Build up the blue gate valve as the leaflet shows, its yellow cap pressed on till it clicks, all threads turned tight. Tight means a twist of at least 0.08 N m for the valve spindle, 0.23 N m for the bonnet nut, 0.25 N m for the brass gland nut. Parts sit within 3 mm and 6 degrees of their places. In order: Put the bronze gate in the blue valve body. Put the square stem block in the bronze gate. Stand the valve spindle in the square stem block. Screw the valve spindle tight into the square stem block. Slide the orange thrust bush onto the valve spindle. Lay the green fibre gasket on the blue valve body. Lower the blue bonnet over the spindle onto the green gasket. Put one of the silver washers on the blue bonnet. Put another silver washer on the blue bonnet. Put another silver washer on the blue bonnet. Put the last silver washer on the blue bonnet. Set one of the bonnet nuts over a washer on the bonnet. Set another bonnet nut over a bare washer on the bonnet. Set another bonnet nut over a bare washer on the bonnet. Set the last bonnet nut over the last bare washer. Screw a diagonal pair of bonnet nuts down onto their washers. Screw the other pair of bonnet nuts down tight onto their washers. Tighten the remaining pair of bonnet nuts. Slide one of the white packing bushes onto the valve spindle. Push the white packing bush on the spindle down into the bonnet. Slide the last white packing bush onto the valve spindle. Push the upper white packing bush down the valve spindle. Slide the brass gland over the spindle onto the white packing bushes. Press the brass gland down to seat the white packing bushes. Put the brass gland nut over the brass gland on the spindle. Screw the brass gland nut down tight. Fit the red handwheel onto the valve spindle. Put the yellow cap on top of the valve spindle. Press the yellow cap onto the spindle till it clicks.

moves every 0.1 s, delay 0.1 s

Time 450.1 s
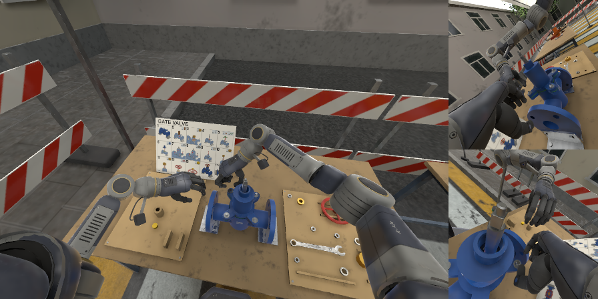C545 R507641340502598481401500486014t517526606i517567608m507543574r490540566l479539560e578588296 L476636328543589515416546470040t515481624i521426625m504426625r488425622l472423609e405619245

R512484512500507500500
R523479517501513500500e517489498
R534479518501519500500e528489493
R545483514500524500500e537495484
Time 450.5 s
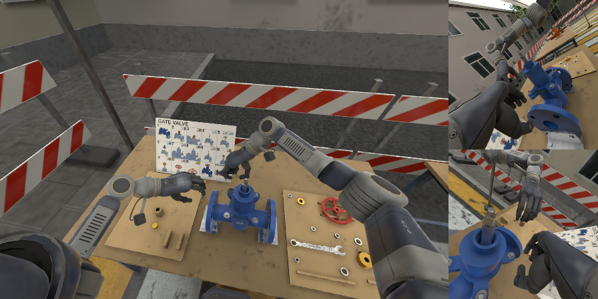C545 R514634346500598481400500501014t517526606i517567608m507543574r490540566l479539560e582585296 L476636328543589515416546470040t515481624i521426625m504426625r488425622l472423609e405619245

R551489508500526500500e541502475
R552496498501522500500e541506469
R549502487501513500500e536508467
R540510474501500500500e527511469
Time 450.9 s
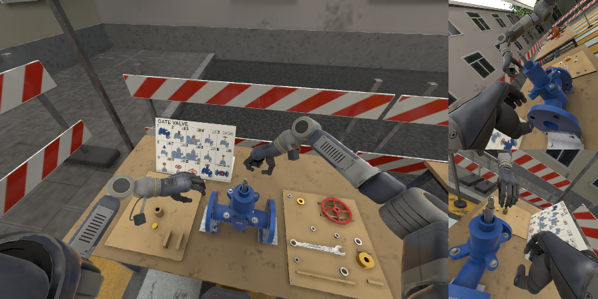C545 R536631348493598483406500535014t517526606i517567608m507543574r490540566l479539560e600585285 L475636328543589515416546470040t515481624i521426625m504426625r488425622l472423609e405619245

R532515464502488499500e520512471
R525519458502481499500e515512474
R522520456502477499500e512511476
R521520455502476499500e510511477
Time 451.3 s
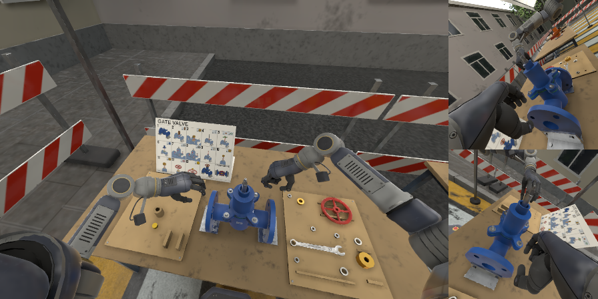C545 R549638332497599485401500517014t517526606i517567608m507543574r490540566l479539560e610590271 L475636328543589515416545470040t515481624i521426625m504426625r488425622l472423609e405619245

R521520455502476500500e509510476
R521520455502476500500e508508476
R521521455502476500500e508506476
R520524457502477500500e506507476
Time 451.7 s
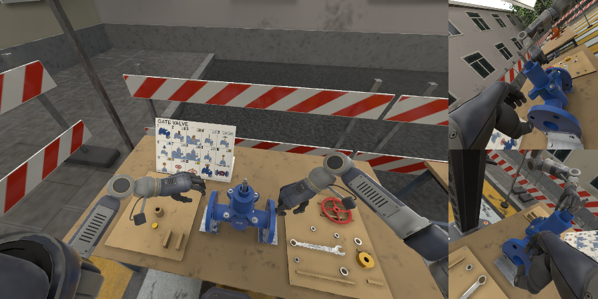C545 R559647313502599490402500480014t517526606i517567608m507543574r490540566l479539560e615595260 L475636328543589515416545470040t515481624i521426625m504426625r488425622l472423609e405619245

R519528459502478500500e504508477
R517534464501481501500e502509480
R515539470501484501500e499510484
R511544478501488500500e495511490
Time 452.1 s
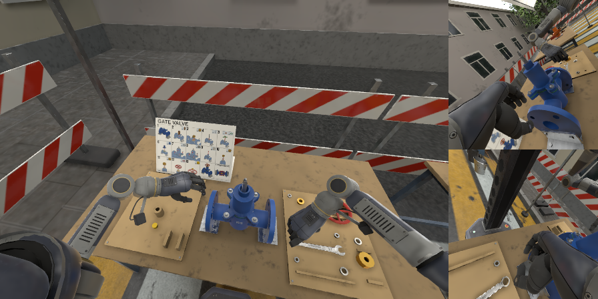C545 R567661296503600493413500451014t517526606i517567608m507543574r490540566l479539560e617598249 L475636328543589515416545470040t515481624i521426625m504426625r488425622l472423609e405619245

R507545485500492500500e492512496
R503538491500496500500
R501529496
R500517499500499499500
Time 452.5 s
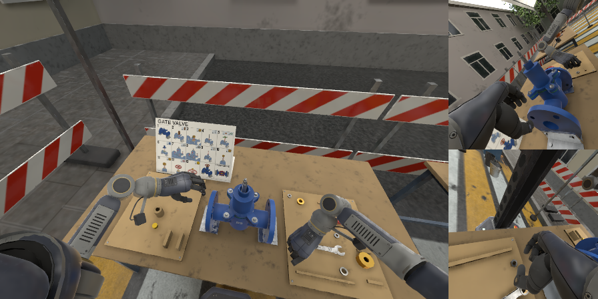C545 R570679291504600494418500442014t517526606i517567608m507543574r490540566l479539560e614604245 L475636328543589515416545470040t515481624i521426625m504426625r488425622l472423609e405619245

R500507500
R500502499
R500500499
hold
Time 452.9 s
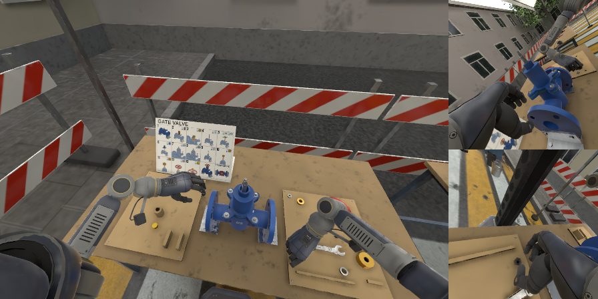C545 R570683291504600494419500442014t517526606i517567608m507543574r490540566l479539560e612606246 L475636328543589515416545470040t515481624i521426625m504426625r488425622l472423609e405619245

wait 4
R499500500
hold
hold
hold
R499509499
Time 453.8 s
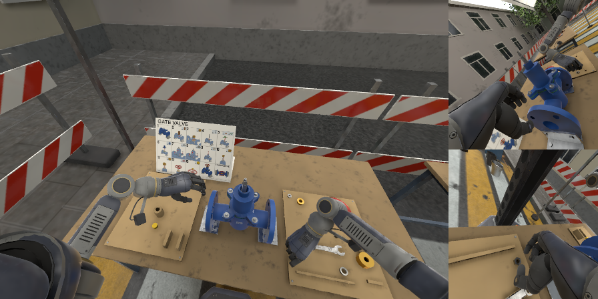C545 R570683291504600494419500442014t517526606i517567608m507543574r490540566l479539560e612606246 L475636328543589515416545470040t515481624i521426625m504426625r488425622l472423609e405619245

R498517499500499500500
R499516499
R499512499
R500508499
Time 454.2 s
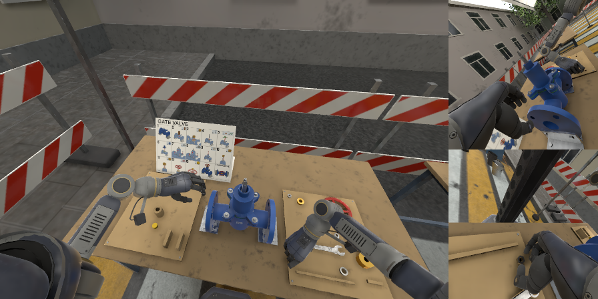C545 R569688291504600494419500441014t517526606i517567608m507543574r490540566l479539560e610608248 L475636328543589515416545470040t515481624i521426625m504426625r488425622l472423609e405619245

R500504499
hold
R500500499
hold
hold
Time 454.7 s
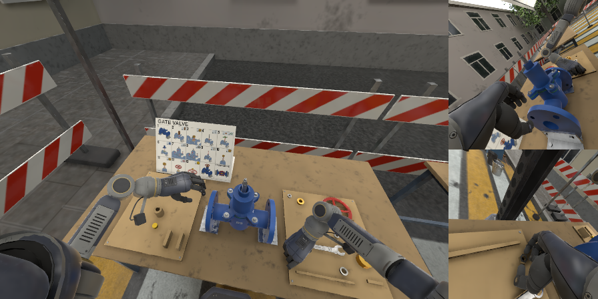C545 R570691291504600494419500441014t517527606i517567607m507543574r490540566l479539560e609609248 L475636328543589515416545470040t515481624i521426625m504426625r488425622l472423609e405619245

hold
Rt501505500i501496500
hold
Ri500495500
Ri500496500
Rt500501500i500496500
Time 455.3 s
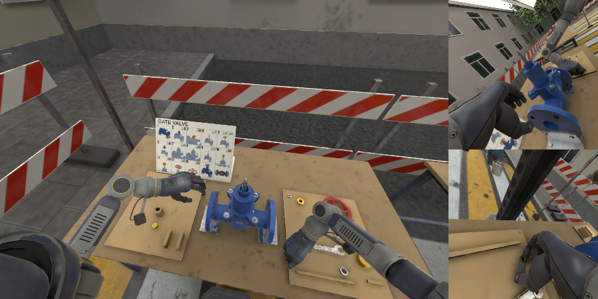C545 R570691291504600494419500441007t518531606i518563607m507543574r490540566l479539560e609609248 L475636328543589515416545470040t515481624i521426625m504426625r488425622l472423609e405619245

Rt500499500i500500501
Rt500502498i501497498r500500499l500500499
Rt500507496i501493496m500500497r500500497l501500497
Rt501510496i502490495
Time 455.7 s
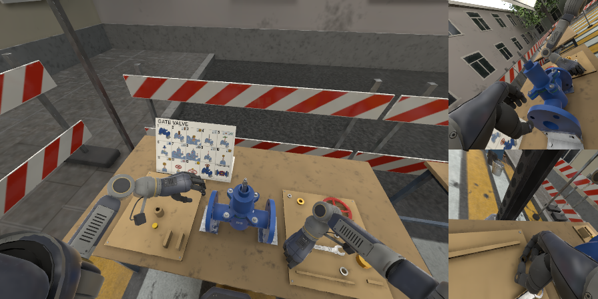C545 R570691291504600494419500441006t518531606i518561607m507543574r490540565l478539559e609609248 L475636328543589515416545470040t515481624i521426625m504426625r488425622l472423609e405619245

Rm500500497r500500497l501501497
Rt501510496i502489495m500500497r500500497l501500497
Rt501511496i502489495m500500497l501500498
R500499499m500500497r500500497l500500498
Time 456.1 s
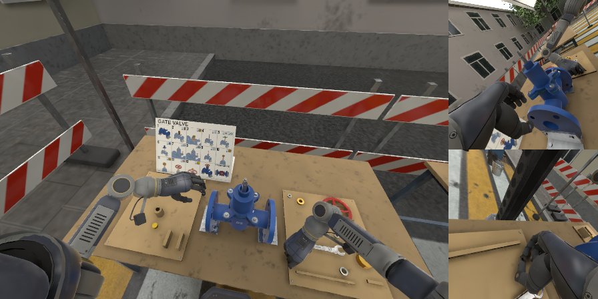C545 R570691291504600494419500441004t518532606i518560607m507544569r490540561l479539555e609609248 L475636328543589515416545470040t515481624i521426625m504426625r488425622l472423609e405619245

R500498499i502488494m500500497l500500498
R500495499
R500491499t500511494m500500497r500501498l500501498
R500488499e506494500
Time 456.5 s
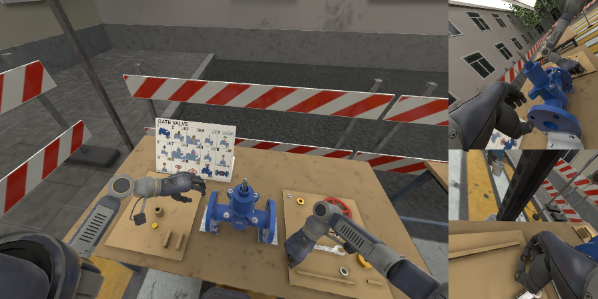C545 R570689291505600494419500441004t518532606i518560608m507544566r490540559l479539553e610609247 L475636328543589515416545470040t515481624i521426625m504426625r488425622l472423609e405619245

R500484500e507492500
R499483500m500501498r499501498l500501499
R499485499
R500489499
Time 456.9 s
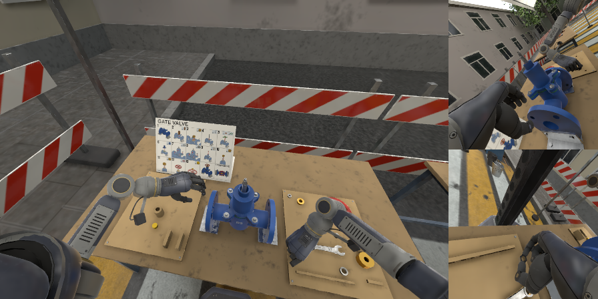C545 R569683291504600494419500441005t518533606i518560608m507544563r490541557l478541552e612606247 L475636328543589515416545470040t515481624i521426625m504426625r488425622l472423609e405619245

Rm500501500r500502499l500501499
R500499499
hold
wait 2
R500495504500506500500
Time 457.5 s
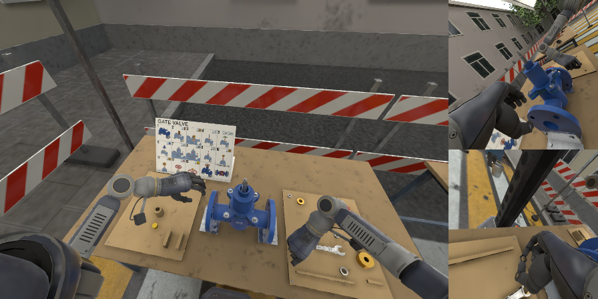C545 R570681291504600494419500441005t518533606i518560608m507545563r490543556l478542551e613605246 L475636328543589515416545470040t515481624i521426625m504426625r488425622l472423609e405619245

R499489508500514500500
R499484512501521500500
R500480516501527500500e503500485
R500478517500530501500e503499484
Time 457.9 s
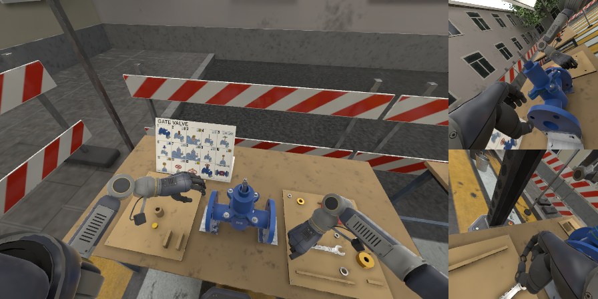C545 R569676294503600494409500458005t518533606i518560608m507545563r490543556l478542550e613606243 L475636328543589515416545470040t515481624i521426625m504426625r488425622l472423609e405619245

R499477517500531501500e502501483
R498477517500531500500e501502483
R497477517500531500500
R494477515500531500500
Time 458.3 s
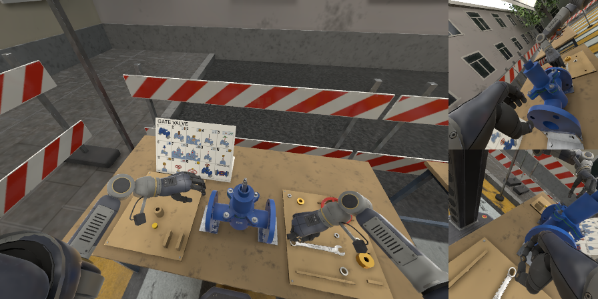C545 R569666302500600493400500504005t518533606i518560608m507545563r490543556l478542550e614606236 L475636328543589515416545470040t515481624i521426625m504426625r488425622l472423609e405619245

R491477513500531500500
R488477511500532500500
R484477509500532500500e496504486
R480477506500531500500
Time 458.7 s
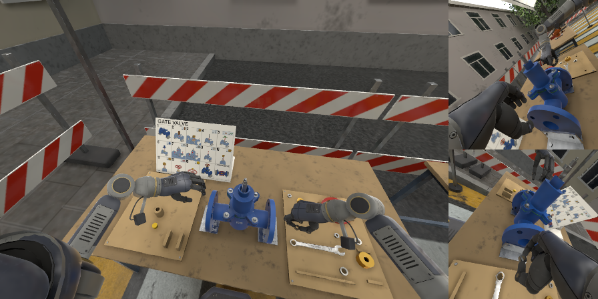C545 R565656309496600494413500550005t518533606i518560608m507545563r490543556l478542550e613608228 L475636328543589515416545470040t515481624i521426625m504426625r488425622l472423609e405619245

R477477504500531500500
R474478503500532500500
R471477501500532500500
R468477499500532500500
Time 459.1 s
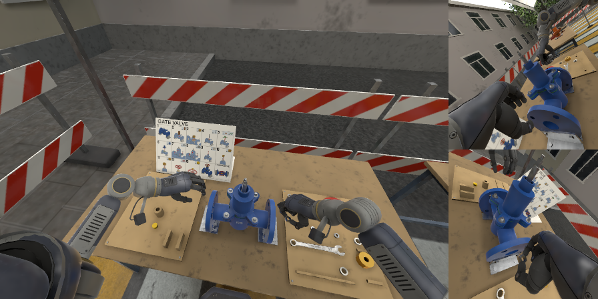C545 R555646312494600496447500585005t518533606i518560608m507545563r490543556l478542550e609612226 L475636328543589515416545470040t515481624i521426625m504426625r488425622l472423609e405619245

R467478499500531500500
R470480499500529500500
R473482498500526500500
R474488498500525500500
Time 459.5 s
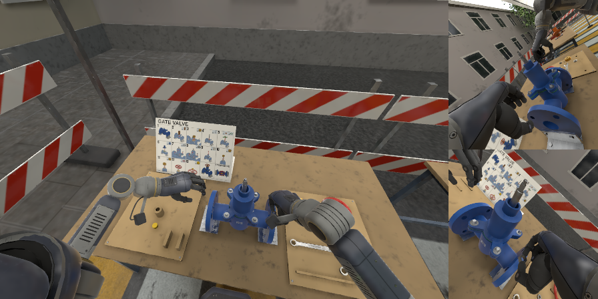C545 R541637312493600499490500600005t518533606i518560608m507545563r490543556l478542550e596623237 L476636328543589515416545470040t515481624i521426625m504426625r488425622l472423609e405619245

R473500498500526500500
R475513498500522499500
R485522498500512499500
R495524498501504500500t501510495e497505487
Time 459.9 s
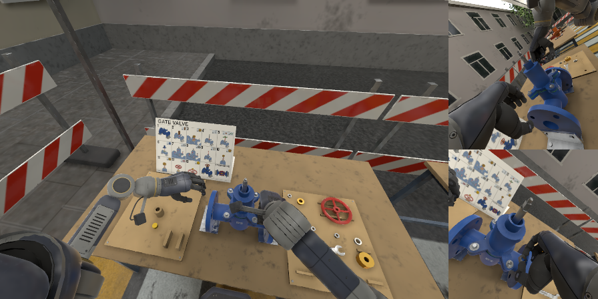C545 R529636311493600502527500596005t518533606i518560608m507545563r490543556l478542550e582628250 L476636328543589515416545470040t515481624i521426625m504426625r488425622l472423609e405619245

R500516499e502502489
R501507499500500500500
hold
R500500499
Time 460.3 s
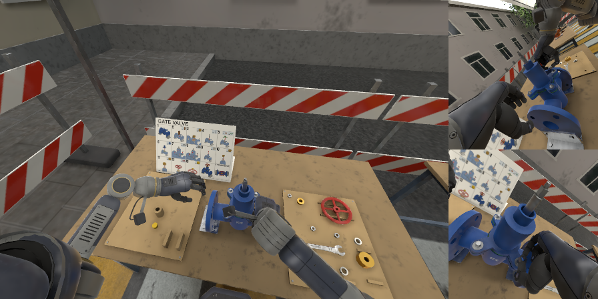C545 R528643311493600503531500595005t518533606i518560608m507545563r490543556l478542550e581629246 L475636328543589515416545470040t515481624i521426625m504426625r488425622l472423609e405619245

hold
hold
hold
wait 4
R501501499
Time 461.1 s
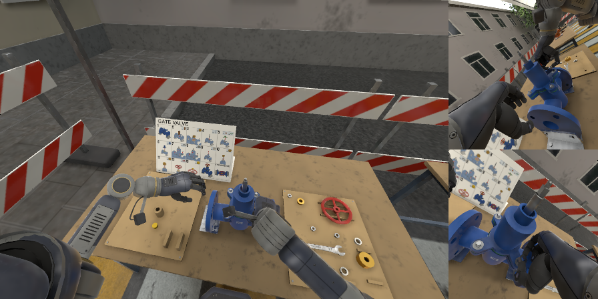C545 R528644311494600502531500595005t518533606i518560608m507545563r490543556l478542550e581629245 L476636328543589515416546470040t515481624i521426625m504426625r488425622l472423609e405619245

R502502499
R501503499
R501503499
R501502499
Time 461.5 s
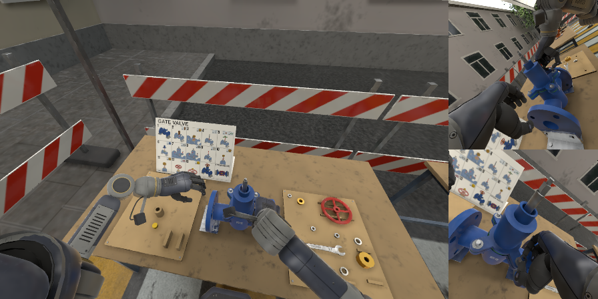C545 R528645311494600502531500595005t518533606i518560608m507545563r490543556l478542550e581629245 L476636328543589515416545470040t515481624i521426625m504426625r488425622l472423609e405619245

R500502498
hold
R501501499
hold
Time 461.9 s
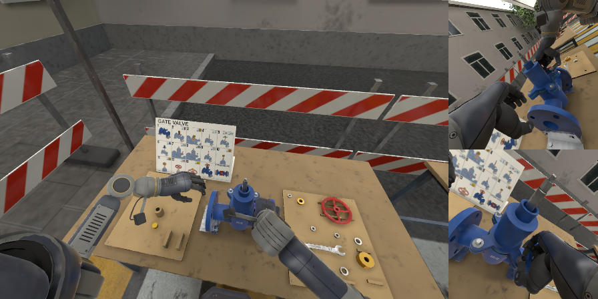C545 R528646311494600502531500595005t518532606i518560608m507545563r490543556l478542550e582629244 L476636328543589515416545470040t515481624i521426625m504426625r488425622l472423609e405619245

R500501499
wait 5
Rt500505498i501493497
Rt500499500i500499500
Rt500498500i500501500
Rt500497500i500503500
Rt500496501i500504500
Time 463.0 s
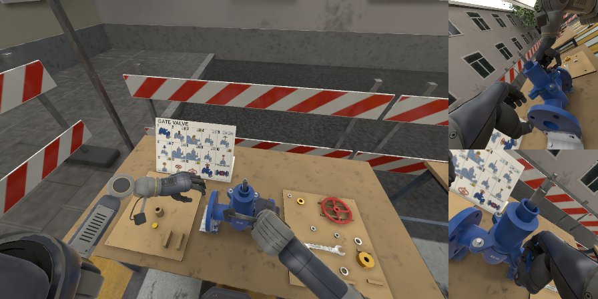C545 R528646311494600502531500595007t519531607i518560608m507545563r490543556l478542550e582629244 L476636328543589515416545470040t515481624i521426625m504426625r488425622l472423609e405619245

Rt499494500i499507500m500499503r500499502l500499501
Rt499497500m500499506r500496504l501498505
Rr500499505l500499504
Rm499500506r500499503l501499506
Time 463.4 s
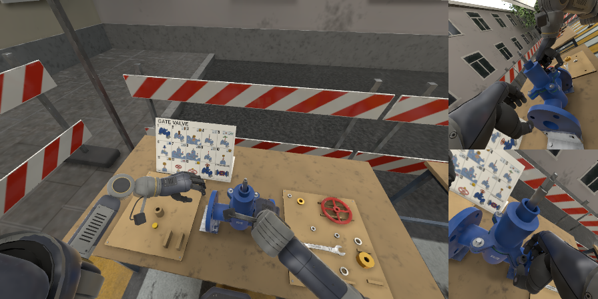C545 R528646311494600502531500595015t518525607i517567608m507544566r490542558l478541552e582629244 L476636328543589515416545470040t515481624i521426625m504426625r488425622l472423609e405619245

Rm499500505r500501504
R501496499m500499505r500500504l501499503
R501489499l500499502
R500485499r500500502
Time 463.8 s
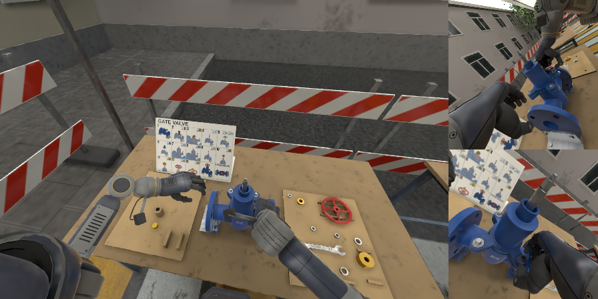C545 R528645311493600502531500595015t518526607i517568608m506544573r490541563l479540558e582629244 L476636328543589515416545470040t515481624i521426625m504426625r488425622l472423609e405619245

R500485499r500500502
R501488499
R501493499r500499501
R500497499
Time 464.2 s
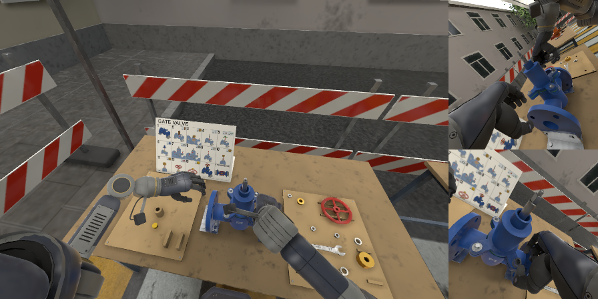C545 R529639311494600502531500595015t518526607i517568608m507543574r490541566l478539559e580629248 L476636328543589515416545470040t515481624i521426625m504426625r488425622l472423609e405619245

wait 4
R501499499
hold
hold
hold
R511502500501502500500i500499500
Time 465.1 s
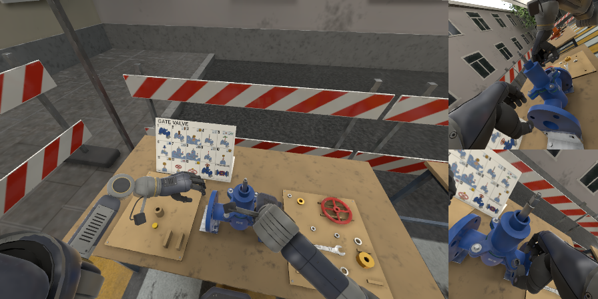C545 R529639311494600502531500595015t518526607i517568608m507543574r490540566l478539559e580629248 L476636328543589515416545470040t515481624i521426625m504426625r488425622l472423609e405619245

R523505501501505501500e509501481
R535509503500507501500e514499474
R544512504500509501500e518496471
R548516504500510501500e521493470
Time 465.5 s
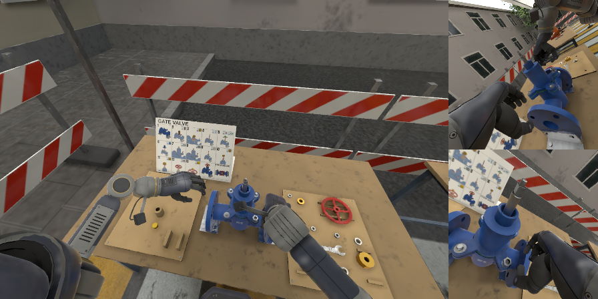C545 R538641312493600503537500593014t518526607i517568608m507543574r490540566l478539559e584629241 L476636328543589515416546470040t515481624i521426625m504426625r488425622l472423609e405619245

R549520505501510501500e523490471
R548523505501510501500
R547525504500509501500
R545528504500509501500
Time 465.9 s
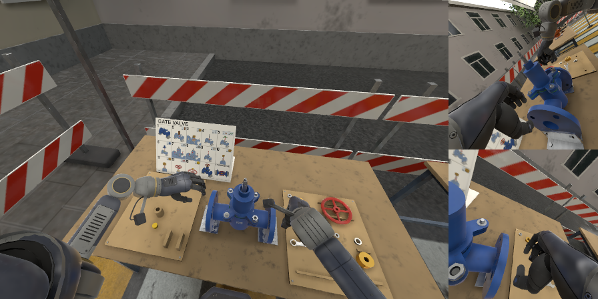C545 R559650315492600505550500586014t518526607i517568608m507543574r490540566l478539559e593625228 L475636328543589515416546470040t515481624i521426625m504426625r488425622l472423609e405619245

R543531504501509500500
R541533504501508500500
R539534503501508501500
R537535503501508501500
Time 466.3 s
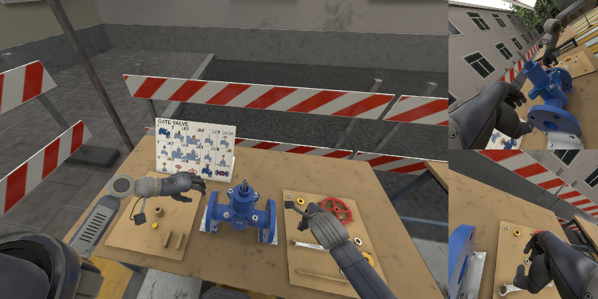C545 R578664317491599507561500579014t518526607i517568608m507543574r490540566l478539559e597622220 L475636328543589515416545470040t515481624i521426625m504426625r488425622l472423609e405619245

R533535503501507500500
R527529503501505500500
R520521502501504500500
R512512501
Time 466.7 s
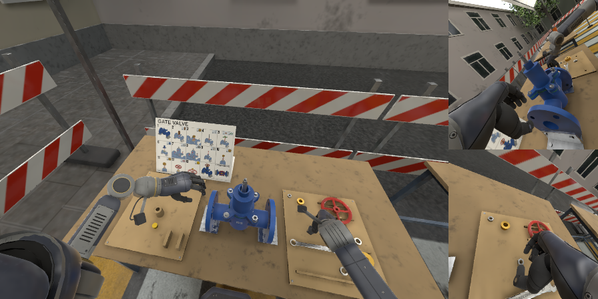C545 R593679319491599508569500572014t518526607i517568608m507543574r490540566l478539559e596622218 L475636328543589515416545470040t515481624i521426625m504426625r488425622l472423609e405619245

R505506500500501499500
hold
R500500499500501500500
R500499499
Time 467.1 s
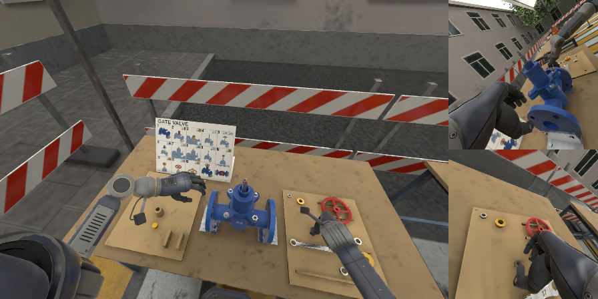C545 R596683319492599509571500571014t518526607i517568608m507543574r490540566l478539559e595623218 L475636328543589515416545470040t515481624i521426625m504426625r488425622l472423609e405619245

hold
hold
R499509498
R499517497
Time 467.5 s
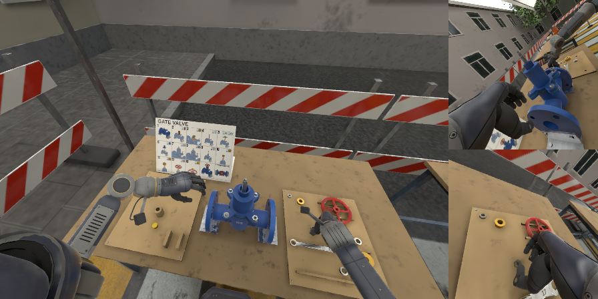C545 R596683319491599509571500570014t518526607i517568608m507543574r490540566l478539559e595623218 L475636328543589515416545470040t515481624i521426625m504426625r488425622l472423609e405619245

R500516498
R500511499
R500508499
R500505499
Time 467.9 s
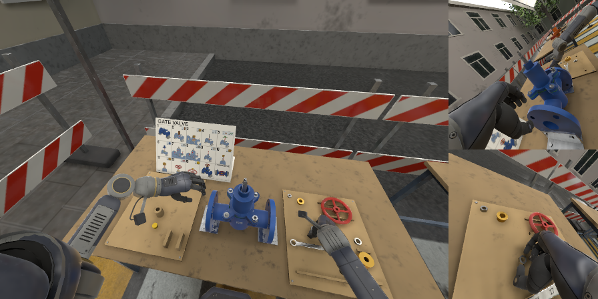C545 R596690319491599509571500570014t518526607i517568608m507543574r490540566l478539559e593624218 L475636328543589515416545470040t515481624i521426625m504426625r488425622l472423609e405619245

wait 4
Ri500500499
Rt499501499
hold
hold
Rt500504501i500497501
Ri500496501
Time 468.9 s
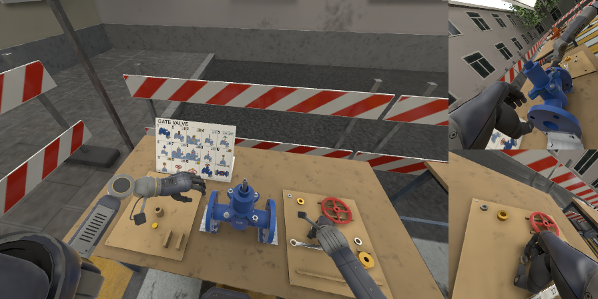C545 R596691319491599509571500570013t517527606i517567607m507543574r490540566l478539559e592624218 L475636328543589515416545470040t515481624i521426625m504426625r488425622l472423609e405619245

Rt501504501i501496501
Ri501495500
Rt500502500i500495500
Rt500502500i500495500
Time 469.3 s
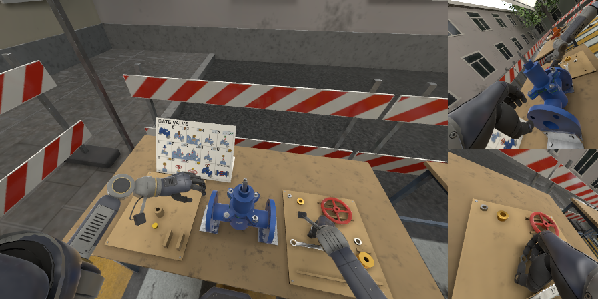C545 R596691319491599509571500570007t518531607i518562608m507543574r490540566l478539559e592624218 L476636328543589515416545470040t515481624i521426625m504426625r488425622l472423609e405619245

Rt500498499i500499499
Rt501503498i501496498m500500499r500500499l501500499
Rt501508496i502492496m500500497r500500497l501501497
Rt501511495i502490495
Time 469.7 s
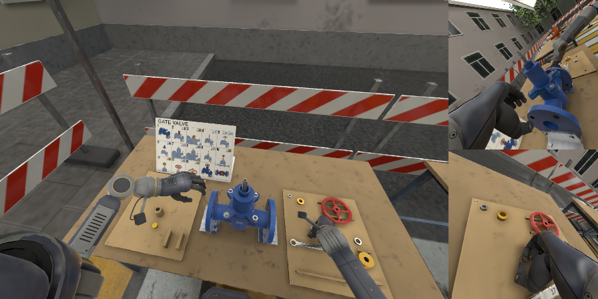C545 R596691319491599509571500570005t518531606i518560607m507543574r490540565l479539559e592624218 L475636328543589515416545470040t515481624i521426625m504426625r488425622l472423609e405619245

Rm500500497r500500497l501500497
Rt501511495i502488494m500500497r500500497l500500498
Rm500500497l500500498
R499498500m500500497r500500497l500501498
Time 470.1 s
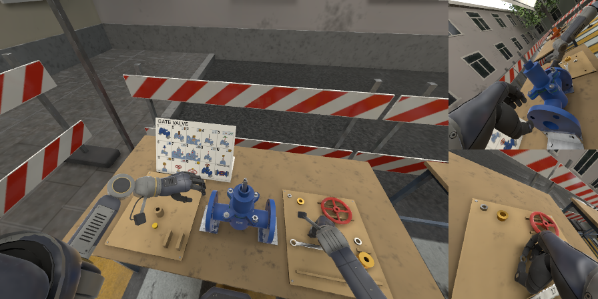C545 R596691319491599509571500570004t518532606i519560608m507543569r490540561l479539555e592624218 L475636328543589515416545470040t515481624i521426625m504426625r488425622l472423609e405619245

R499496500e503498501
R500493499m500500497r500501497l500501498e505497500
R500490499
R500486499m500500497r500501498l500501498
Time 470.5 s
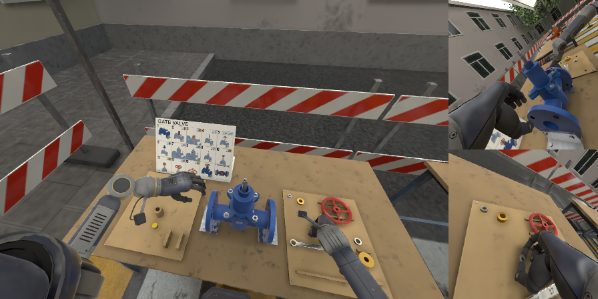C545 R596689318491599509571500570004t518533606i520560608m507543566r490541558l479541553e593623218 L475636328543589515416545470040t515481624i521426625m504426625r488425622l472423609e405619245

R501483499
R500483499
R500486499m500501499r499501499
R500492499
